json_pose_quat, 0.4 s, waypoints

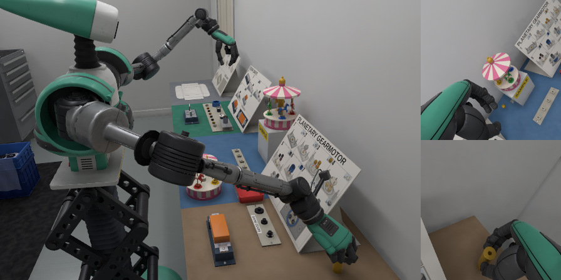R 645 -393 867, 29 17 -94, 50 -86 -1, 20, tips 15 28 124, 24 62 126, 6 64 125, -10 40 66, -21 39 60. L 503 400 1215, 1 1 -100, -90 43 0, 21, tips 14 -28 125, 23 -64 126, 7 -65 125, -10 -40 66, -21 -39 59. Base. Camera 241 -984 1512, 11 90 -43, 99 -15 -4
{"right": {"position": [0.645, -0.393, 0.867], "rotation": [0.047, -0.951, -0.257, -0.163], "gripper": 0.020, "thumb": [0.015, 0.028, 0.124], "index": [0.024, 0.062, 0.126], "middle": [0.006, 0.064, 0.125], "ring": [-0.010, 0.040, 0.066], "little": [-0.021, 0.039, 0.060]}, "left": {"position": [0.503, 0.400, 1.215], "rotation": [0.006, -0.536, 0.844, 0.004], "gripper": 0.021, "thumb": [0.014, -0.028, 0.125], "index": [0.023, -0.064, 0.126], "middle": [0.007, -0.065, 0.125], "ring": [-0.010, -0.040, 0.066], "little": [-0.021, -0.039, 0.059]}, "base": [0.000, 0.000, 0.000]}

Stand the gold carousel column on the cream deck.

{"right": {"gripper": 0.004, "thumb": [0.016, 0.036, 0.122], "index": [0.024, 0.056, 0.124], "middle": [0.006, 0.060, 0.124], "ring": [-0.010, 0.040, 0.065], "little": [-0.021, 0.039, 0.059]}, "left": {"gripper": 0.022, "thumb": [0.015, -0.028, 0.125], "ring": [-0.010, -0.041, 0.066]}}
